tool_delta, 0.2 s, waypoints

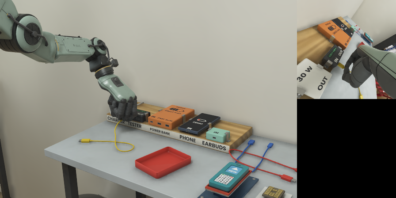R -107 502 1257, -9 100 0, 79 7 -61, 0, tips 22 47 129, 25 62 131, 8 53 76, -14 51 68. Base. Camera 543, -1 32 95, 100 3 0

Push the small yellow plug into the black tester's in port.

R509499498500500500500t503519489i504482487m500500500r500500500 B500500500
